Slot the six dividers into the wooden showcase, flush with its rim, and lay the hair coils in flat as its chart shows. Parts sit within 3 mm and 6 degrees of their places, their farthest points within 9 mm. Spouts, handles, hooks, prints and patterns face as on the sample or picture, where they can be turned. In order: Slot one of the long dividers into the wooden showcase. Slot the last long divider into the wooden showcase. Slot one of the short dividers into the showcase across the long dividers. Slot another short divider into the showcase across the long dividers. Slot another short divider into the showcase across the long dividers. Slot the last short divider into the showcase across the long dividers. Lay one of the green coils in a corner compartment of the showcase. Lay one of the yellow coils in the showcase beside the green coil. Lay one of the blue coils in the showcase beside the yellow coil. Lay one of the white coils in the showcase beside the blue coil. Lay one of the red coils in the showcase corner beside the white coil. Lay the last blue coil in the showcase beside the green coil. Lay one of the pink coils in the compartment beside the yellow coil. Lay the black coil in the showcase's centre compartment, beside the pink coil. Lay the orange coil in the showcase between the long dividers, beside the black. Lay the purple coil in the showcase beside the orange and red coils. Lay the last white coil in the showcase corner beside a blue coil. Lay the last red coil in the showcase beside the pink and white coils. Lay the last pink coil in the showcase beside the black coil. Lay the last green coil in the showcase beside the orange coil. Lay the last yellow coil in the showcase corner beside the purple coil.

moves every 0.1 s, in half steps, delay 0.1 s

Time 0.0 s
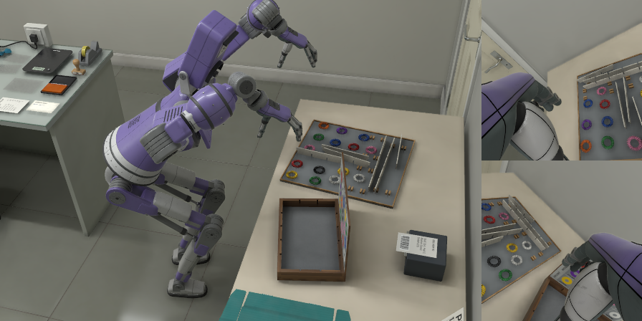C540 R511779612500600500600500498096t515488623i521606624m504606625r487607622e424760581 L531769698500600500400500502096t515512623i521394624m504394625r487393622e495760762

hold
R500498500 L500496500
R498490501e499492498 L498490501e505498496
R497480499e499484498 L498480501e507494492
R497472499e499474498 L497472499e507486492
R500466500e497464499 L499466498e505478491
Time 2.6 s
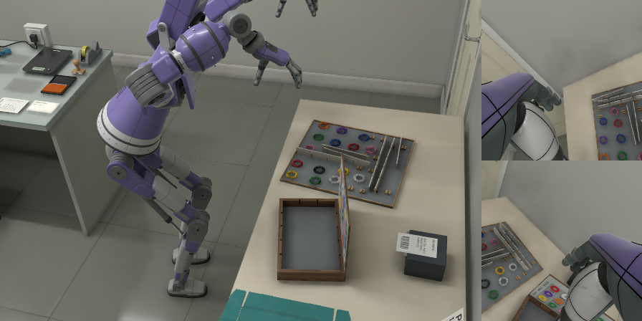C540 R510730612501600499600499498096t515488623i521606624m504606625r487607622e422712584 L530720698501600500400501502096t515512623i521394624m504394625r487393622e491720755

R498456501e495452503 L497456499e494460496
R498458501e494454501 L497456499e494462496
R500456500e494452501 L500456500e494460496
R500458500e492450502 L500458500e494462496
R500458500e492450502 L500460500e493464495
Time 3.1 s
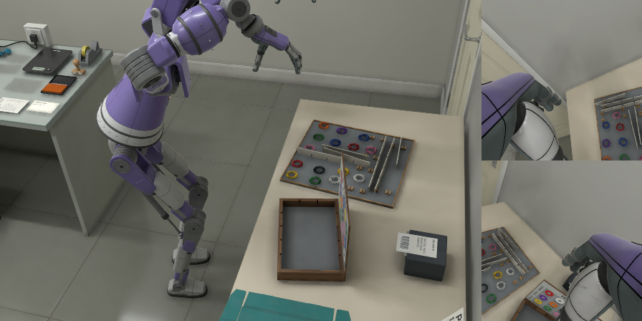C540 R510718612501600499600499498096t515488623i521606624m504606625r487607622e421699585 L530708698501600500400501502096t515512623i521394624m504394625r487393622e489709754

R502460499e493450504 L502460499e493464495
R502466499e494450501 L503466501e491468495
R502474499e494454501 L503474501e492474497
R503484501e497468499 L504486500e495484498
R504496500501500502500 L506498499499500503500
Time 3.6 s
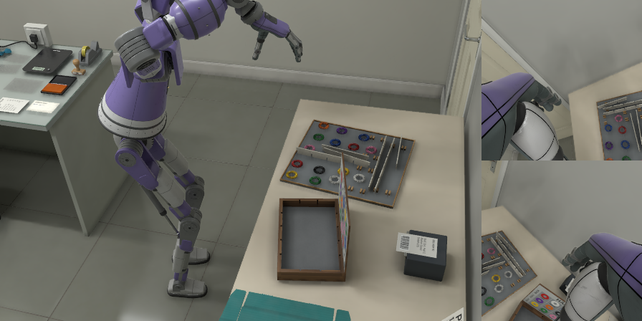C540 R510709612501600499600499498096t515488623i521606624m504606625r487607622e419685585 L530699698501600500400501502096t515512623i521394624m504394625r487393622e487700753

R504502500 L504502500
hold
L497494499
hold
hold
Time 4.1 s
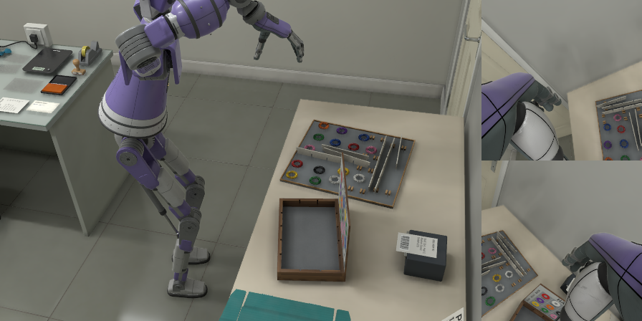C540 R511710612500600500600500498096t515488623i521606624m504606625r487607622e420684585 L531699698500600500400500502096t515512623i521394624m504394625r487393622e487700752

B501500498
B502499492
B504497483
B507495473
B510494464
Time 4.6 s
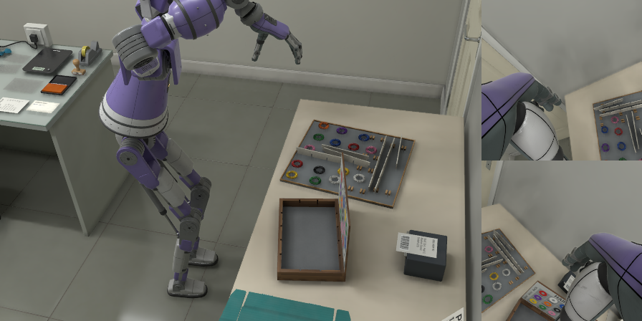C540 R509709609500600500600500495096t515488623i521606624m504606625r487607622e418684584 L532699694500600500400500505096t515512623i521394624m504394625r487393622e489700750

B512493456
B513491448
B515490441
B517489434
B518488428
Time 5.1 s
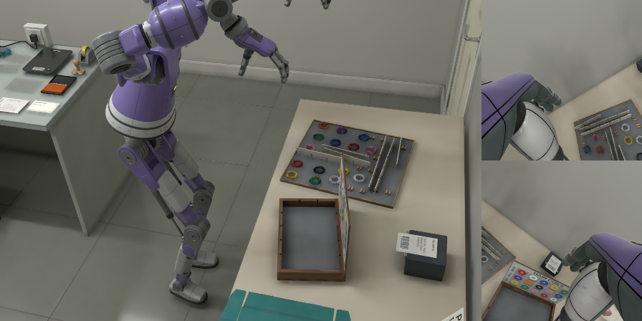C540 R498709586500600500597500477096t515488623i521606624m504606625r487607622e405684579 L536699665500600500403500524096t515512623i521394624m504394625r487393622e503700731

B519487424
B520486420
B521485418
B521485417
B521485416
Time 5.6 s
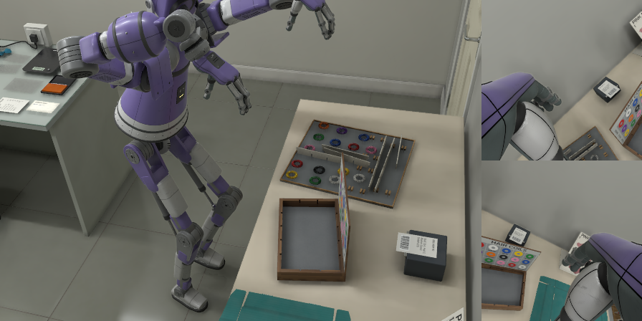C540 R473710555500600500587500450096t515488623i521606624m504606625r487607622e383684576 L532699621500600500414500550096t515512623i521394624m504394625r487393622e518700694

B521486416
B521486416
B520486420
B520486423
B518488431
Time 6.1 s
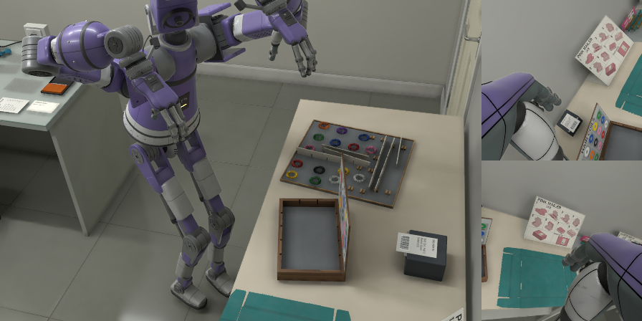C540 R438710533500600500568500426096t515488623i521606624m504606625r487607622e358684579 L514699577500600500433500574096t515512623i521394624m504394625r487393622e523700651

B517489434
B515490442
B513491447
B511492455
B509494465
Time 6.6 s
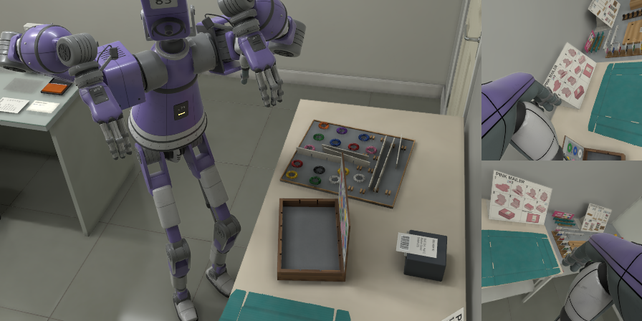C540 R409710523500600500550500413096t515488623i521606624m504606625r487607622e340684587 L493699550500600500451500587096t515512623i521394624m504394625r487393622e518700618

B507496473
B505497481
B503499491
hold
hold
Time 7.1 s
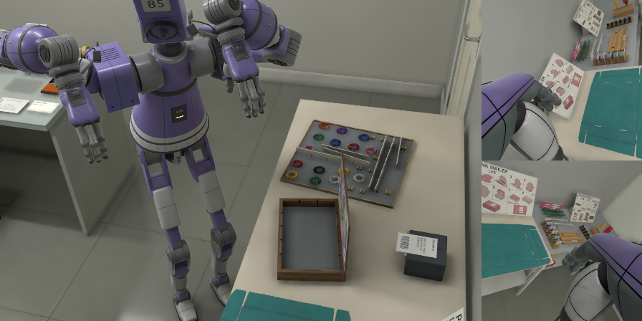C540 R399710521500600500543500410096t515488623i521606624m504606625r487607622e334684591 L485699542500600500457500590096t515512623i521394624m504394625r487393622e514700606

hold
hold
hold
hold
hold
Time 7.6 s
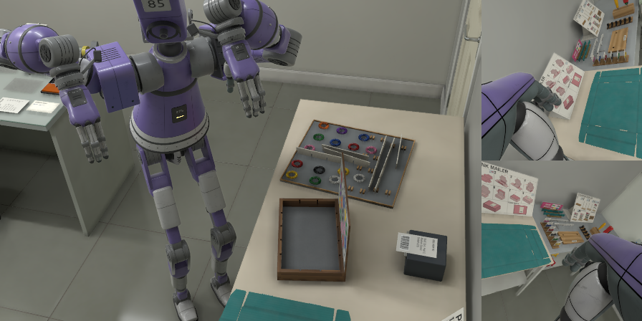C540 R399709522500600500543500410096t515488623i521606624m504606625r487607622e334684591 L485699542500600500457500590096t515512623i521394624m504394625r487393622e514700606

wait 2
Li501500500r500513502
Li502500500m501500500r500540494
Li502500500m502500500r502561468
Lr503550450
Lr503523453
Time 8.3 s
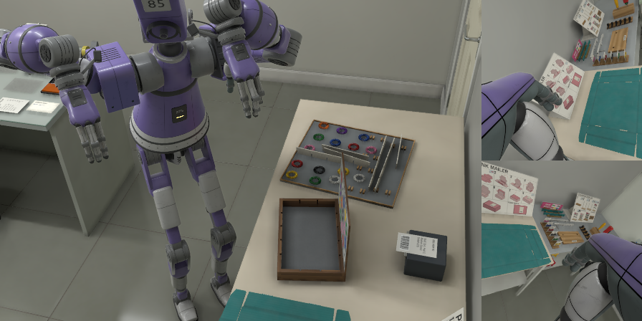C540 R399709522500600500543500410096t515488623i521606624m504606625r487607622e334684591 L485699542500600500457500590096t515512623i523395624m505394625r487436613e514700606

hold
hold
Lt500499500i501503501m500501500
Lt500494501i501510501m500507500
Lt500488501i500515501m500512500e503492505
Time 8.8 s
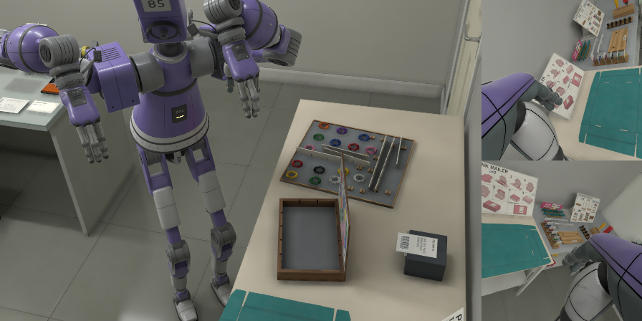C540 R399709522500600500543500410096t515488623i521606624m504606625r487607622e334684591 L485699542500600500457500590096t515512623i523395624m506394625r490459567e514700606

Lt500485501i500512500m500512500
Lt500487500i500511500m500512500
Lt500488500i500511500m500512500
Lt500486500i500511500m500512500
Lt500487500i500511500m500512500
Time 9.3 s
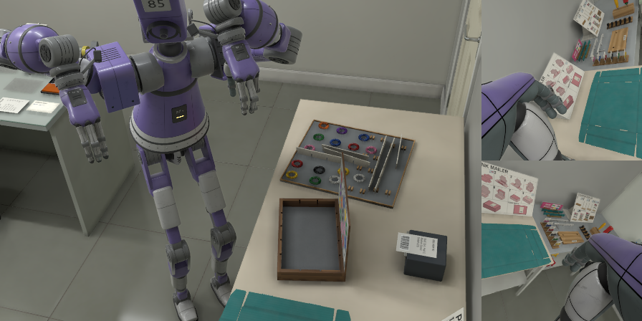C540 R399709522500600500543500410096t515488623i521606624m504606625r487607622e334684591 L485699542500600500457500590064t515493624i524416626m506412625r490459566e514699607

Lt500489500i500512500m500512500
Lt500491500i500513500m500512500
Lt500491500i500513500m500512500
Lt500491500i500506500m501512500
Lt500491500i500505500m501505500
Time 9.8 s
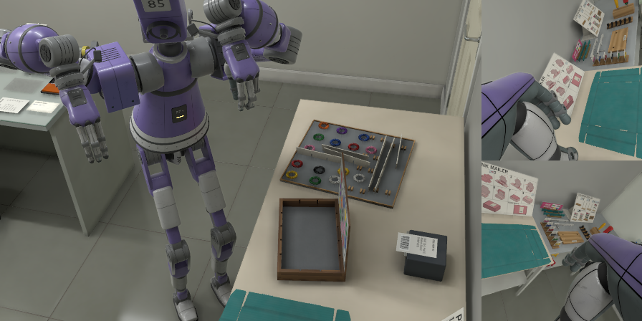C540 R399709522500600500543500410096t515488623i521606624m504606625r487607622e334684591 L485699542500600500457500590028t515476624i524435626m506431625r490459566e514699607

Lt500496500m500504500
Lt500497500
Lt500497499i499503499m500504499r500500499
Lt500498500i500500499m500501500
Li500499500
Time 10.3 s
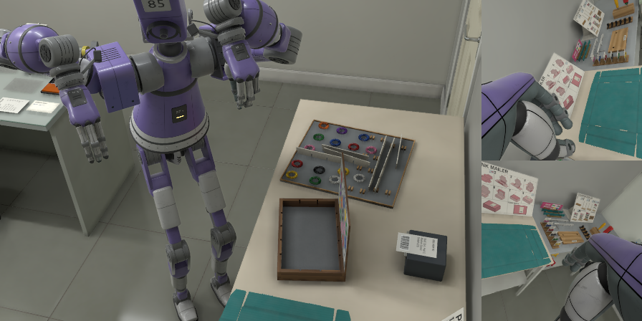C540 R399709522500600500543500410096t515488623i521606624m504606625r487607622e334684591 L485699542500600500457500590012t515467624i523441625m506440625r490459566e514699607

hold
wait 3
L502504499
L503508496499504503500
L505514491499506507500
L507520488500508509500
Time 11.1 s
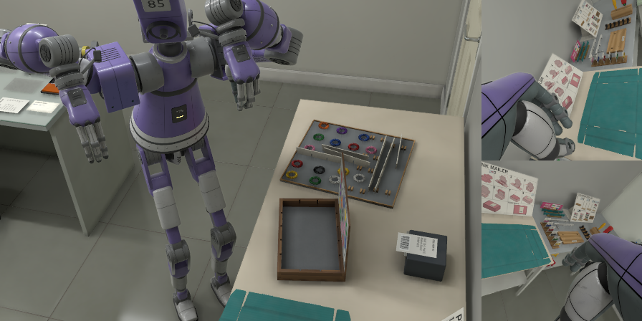C540 R399709522500600500543500410096t515488623i521606624m504606625r487607622e334684591 L485700542499600500459500591013t515467625i524439626m506440625r490459566e515700607

L510526484499510512500e513538491
L512532483497514512500e518548491
L517538480494514516500e524556495
L523544480494516519500e528564498
L528550480493516521500e526572498
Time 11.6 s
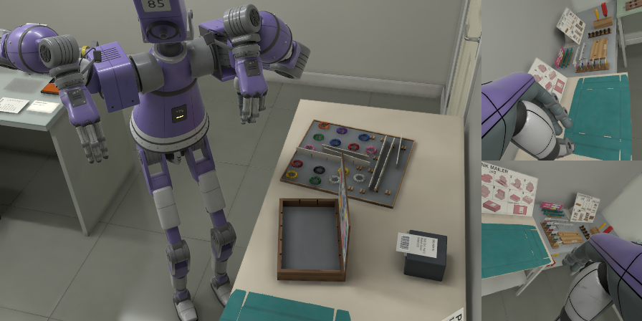C540 R399710522500600500543500410096t515488623i521606624m504606625r487607622e334684591 L488708537486599498469498595013t515467625i524439626m506440625r490459566e519710605

L532552480491514522500e527578505
L540556481486512522500e528584511
L548566481486510522500e528594517
L556564486484506521500e526594525
L567572492482502522500e523602533
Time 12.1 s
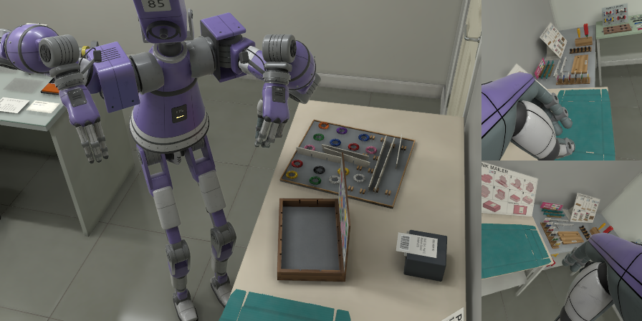C540 R399710522500600500543500410096t515488623i521606624m504606625r487607622e334684591 L498723531466594491481502598013t515467625i524439626m506440625r490459566e526731607

L575572499480500519500e520600541
L585580505479496517500e517602552
L592586515479490512500e514600560
L600584527479486508500e509594569
L605590538481482503500e504590576
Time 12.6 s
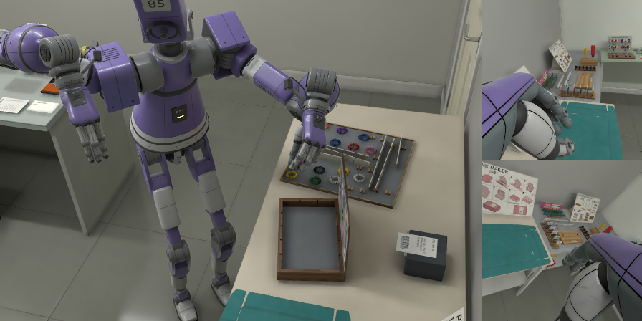C540 R399709522500600500543500410096t515488623i521606624m504606625r487607622e334684591 L519744532453584473475517595013t515467625i524439626m506440625r490459566e532758619

L609588549484478499500e500582582
L613594563488474495500e494578588
L612596574492470493500e483572584
L611600586499466494500e472568580
L610608602506462495500e464566578
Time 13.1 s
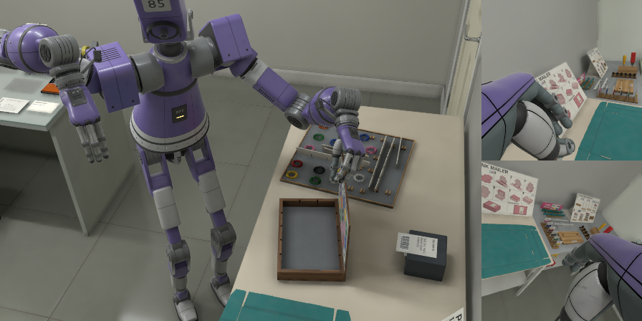C540 R399709522500600500543500410096t515488623i521606624m504606625r487607622e334684591 L549767546464581453455529585013t515467625i524439626m506440625r490459566e531780641

L606612617511458495500e461560579
L597608631515458495500e458550578
L590602643519460493500e458542578
L582598658522460491500e456534579
L571586663526462489500e458526578
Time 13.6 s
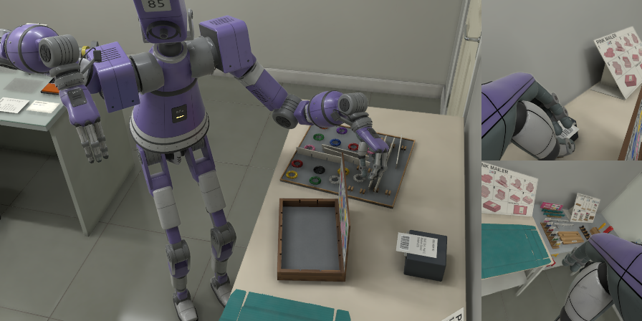C540 R399710522500600500543500410096t515488623i521606624m504606625r487607622e334684591 L578796580487588454429524566013t515467625i524439626m506440626r490459566e522794662

L560570660526466489500e462518572
L550562661526468489500e463512569
L540548654526472489500e464506562
L531534641524474490500e469502555
L522526627522478491500e473500549
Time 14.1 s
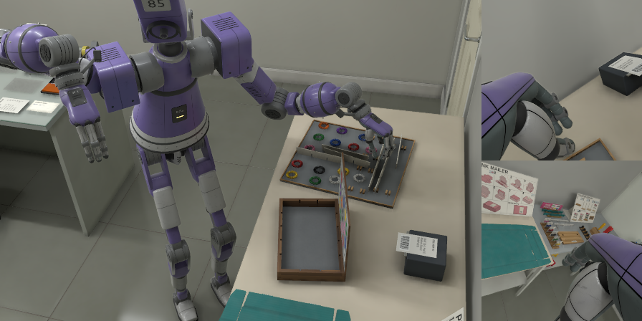C540 R399709522500600500543500410096t515488623i521606624m504606625r487607622e334684591 L594812623508596473414520548013t515467625i524439626m506440626r490459566e511799682

L516518610522480494500
L512510592517484494500
L508506576515488495500
L504502554512492497500
L502502532
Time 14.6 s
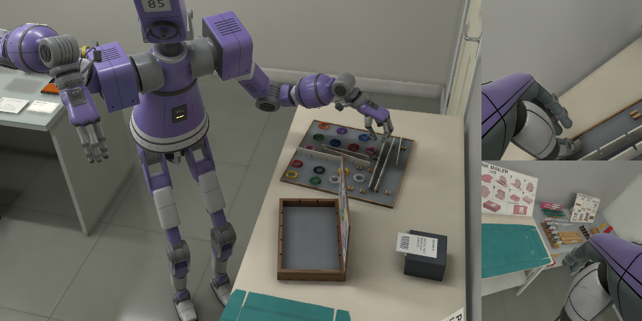C540 R399709522500600500543500410096t515488623i521606624m504606625r487607622e334684591 L598815649517598491409519538013t515467625i524439626m506440626r490459566e505798693

L502502513502498499500
hold
L499500498
hold
hold
L500514491
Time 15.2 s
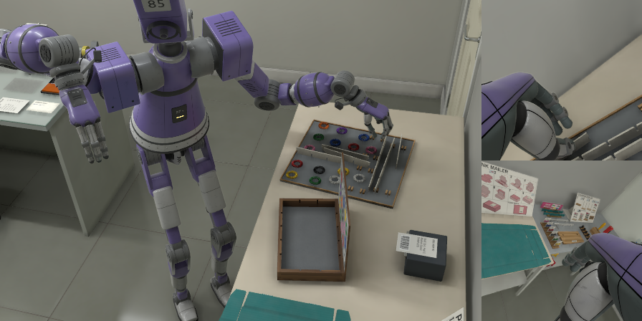C540 R399709522500600500543500410096t515488623i521606624m504606625r487607622e334684591 L599815652518598493409519537013t515467625i524439626m506440626r490459566e505798694

L501534484
L504558489
L507578501
L506582508
L503570512
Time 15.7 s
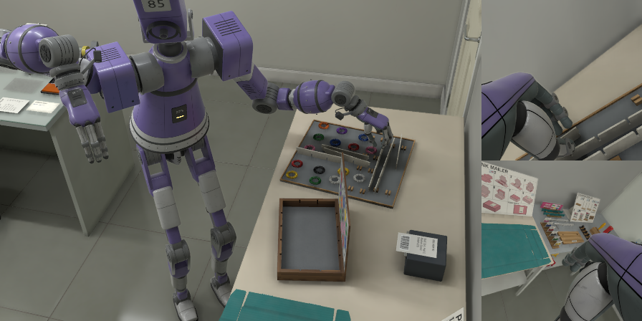C540 R399709522500600500543500410096t515488623i521606624m504606625r487607622e334684591 L599827650518598493409519537013t515467625i524439626m506440626r490459566e502800692

L502544508
hold
hold
hold
L500510500
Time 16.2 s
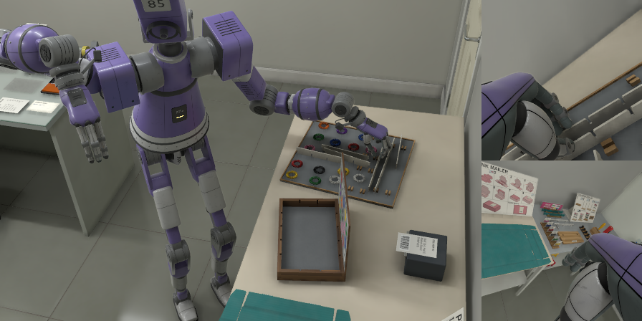C540 R399709522500600500543500410096t515488623i521606624m504606625r487607622e334684591 L600837652518598493409519537013t515467625i524439626m506440626r490459566e501801692

L503518501
L502522499
L502518499500502500500
L500516500
L500512500
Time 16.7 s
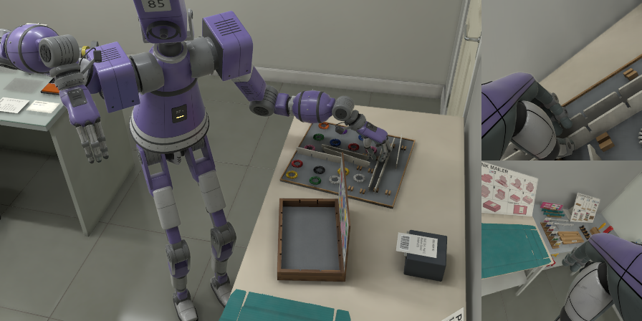C540 R399709522500600500543500410096t515488623i521606624m504606625r487607622e334684591 L600841652518598492409519537013t515467625i524439626m506440626r490459566e500801691

L498512501
L500510500
L500508500
L500506500t500497500i500504500m500503500
L500506500t500495500i500506500m500505500
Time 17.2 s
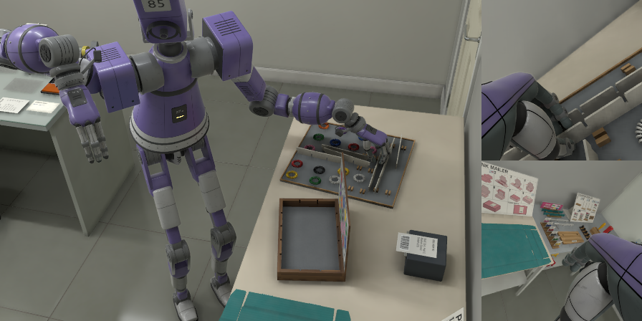C540 R399709522500600500543500410096t515488623i521606624m504606625r487607622e334684591 L600844652518598492409519537012t515467625i524439626m506440626r490459566e500801691

Lt500495500i500506500m500506500
Lt500495500i500506500m500506500
Lt500495500i500506500m500506500
Lt500499499i500502499m500501499
Lt501491496i499505497m500504497r500500499
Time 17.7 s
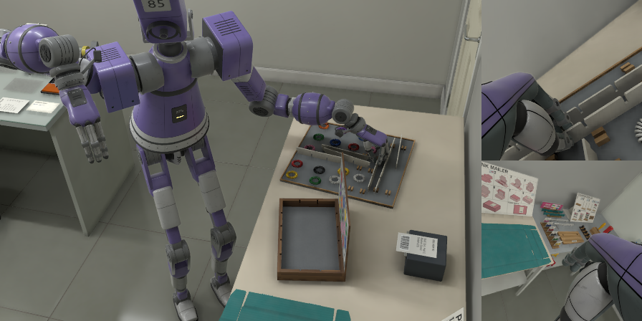C540 R399709522500600500543500410096t515488623i521606624m504606625r487607622e334684591 L600844651518598492409519538000t515462625i524446627m506447626r490459566e500801691

L500498500t502484493i498508495m499507495r500500497
L500490500t502479491i497509495m499508495
L503478501t502481492m499508496r500500497
L501468502r500500497
L500458500
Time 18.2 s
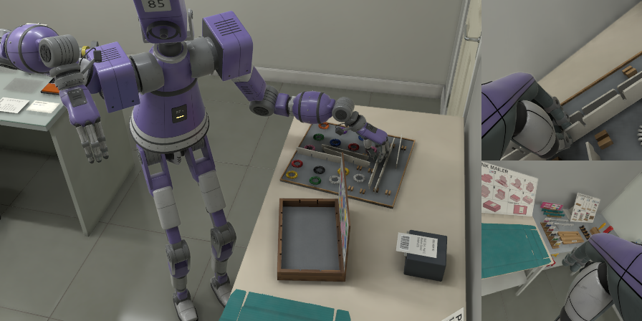C540 R399709522500600500543500410096t515488623i521606624m504606625r487607622e334684591 L600841652518598492409519538000t515460623i523447625m506447625r490459562e500801691

L499454498t502482493r500500497
L500468500
Lr500499497
hold
hold
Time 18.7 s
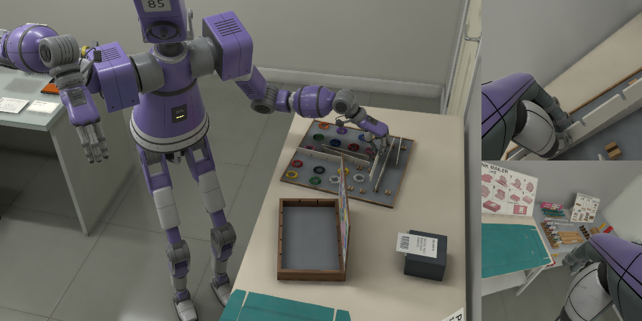C540 R399709522500600500543500410096t515488623i521606624m504606625r487607622e334684591 L600834652518598492409519537000t515459624i523447625m506447625r490459558e501800693

L496474497501498502500r499499499
L488448497501494502500
L462432496503492501500e484506499
L436436496502492504500e467512501
L414452493502490504500
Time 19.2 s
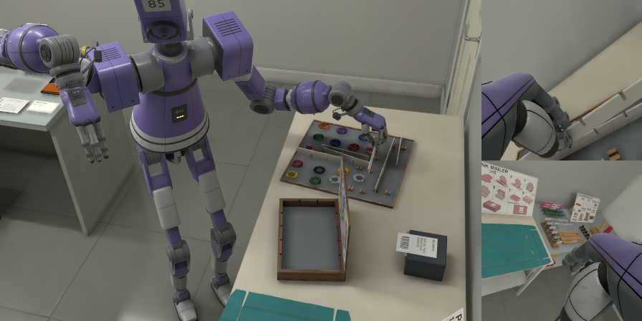C540 R400709522500600500543500410096t515488623i521606624m504606625r487607622e334684591 L595823651517598494408518534000t515459624i523447625m506447625r489458556e500800693

L400472491502490504500
L392488488502490504500
L389496483502490504500e425504523
L396500469502490504500e450488542
L403502452503490505500e473486536
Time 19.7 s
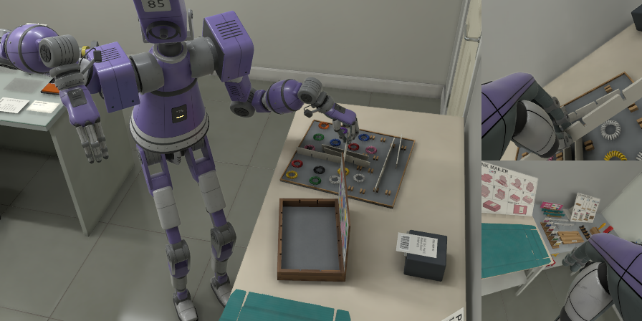C540 R399710522500600500543500410096t515488623i521606624m504606625r487607622e334684591 L568817649516599497404516525000t515459624i523447625m506447625r489458556e483804695

L419502430503490505500e501496506
L436502411502492504500e523510473
L454502398500492504500e533524435
L470502392500492504500e532532406
L481500389502492504500e531528391
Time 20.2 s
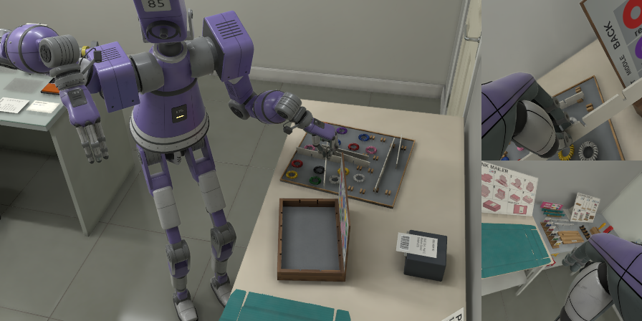C540 R399709522500600500543500410096t515488623i521606624m504606625r487607622e334684591 L550817628513599500402513517000t515459624i523447625m506447625r489458556e483805693

L486500389502494504500e532518393
L485498387499494503500e540506400
L483500393499494503500e538498410
L477500393501494502500e521496407
L466500394e501494406
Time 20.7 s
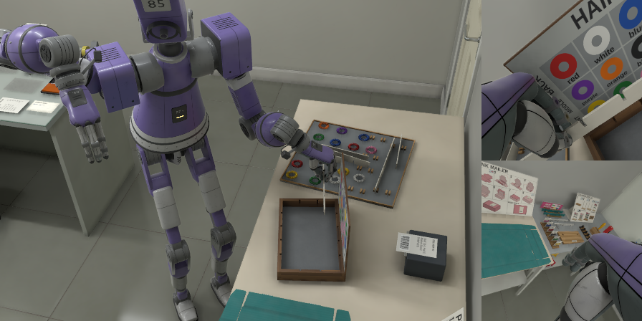C540 R399709522500600500543500410096t515488623i521606624m504606625r487607622e334684591 L545817599511599502401511510000t515459624i523447625m506447625r489458556e492808666

L454500398e486494413
L445502406e478492424
L436510411498500501500e469492433
L435522421e464490444
L445548438e465496468
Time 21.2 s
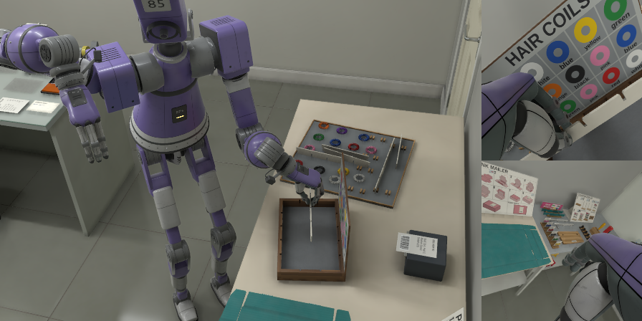C540 R399709522500600500543500410096t515488623i521606624m504606625r487607622e334684591 L531819574510599502401510509000t515459624i523447625m506447625r489458556e488806643

L459568453e471500485
L477568476
L489554487
L496532497
hold
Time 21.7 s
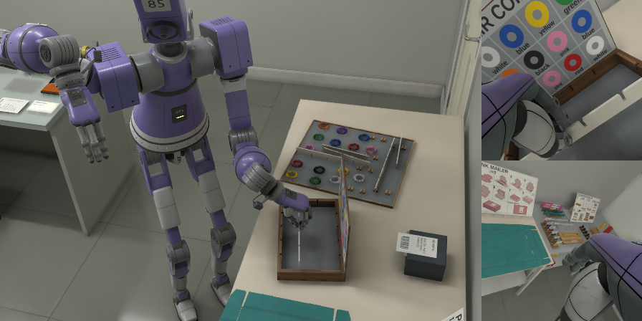C540 R399709522500600500543500410096t515488623i521606624m504606625r487607622e334684591 L523834565510599502401510509000t515459624i523447625m506447625r489458556e481806639

hold
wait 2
L504504498504500500500
L508508498510500497500
L507510496510500497500
L502514499508500498500
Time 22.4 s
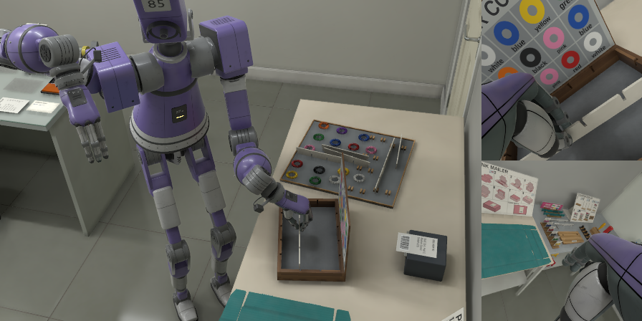C540 R399709522500600500543500410096t515488623i521606624m504606625r487607622e334684591 L524835565511599505401511510000t515459624i523447625m506447625r489458556e482806639

L501512497504500500500
L501508497
Lt502483494i498510496r500499499
hold
hold
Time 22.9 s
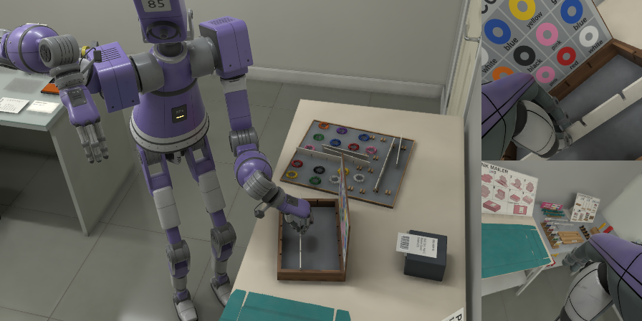C540 R399709522500600500543500410096t515488623i521606624m504606625r487607622e334684591 L524837565512599509401511510000t515459624i523447625m506447625r489457556e482805637

L498502501
hold
L498504501498500501500
L501506502496500500500
L501508502496500500500
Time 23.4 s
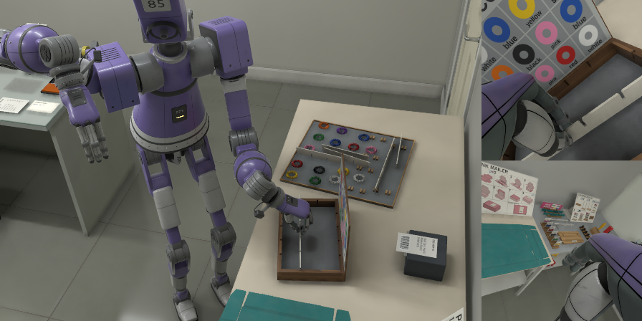C540 R399709522500600500543500410096t515488623i521606624m504606625r487607622e334684591 L524838565511599508401510510000t515459624i523446625m506446625r489457555e482805638

L500508500496500500500
L501506497
L500506496
L498506496e508498498
L496508497e512498503
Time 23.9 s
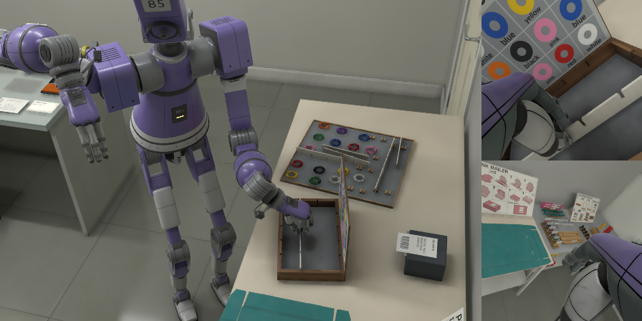C540 R399709522500600500543500410096t515488623i521606624m504606625r487607622e334684591 L524840565511599505401511509000t515459624i523447625m506447625r489457555e481806639

L499510498e515498504
L502512499e515500504
L502508499e510500502
Le504500500
hold
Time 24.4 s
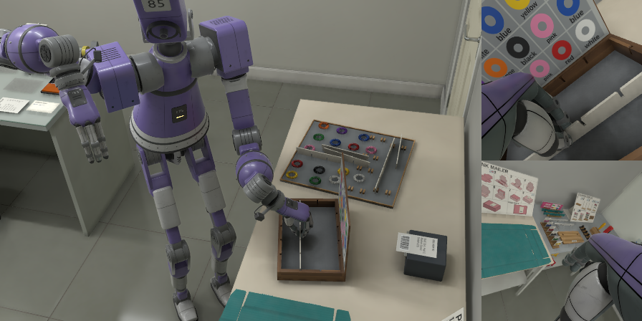C540 R399709522500600500543500410096t515488623i521606624m504606625r487607622e334684591 L524842565511599505401511509000t515459624i523447625m506447625r489457555e485806640

hold
L500506500
L500512500
L500516500
L501516502e511500504
Le513500505
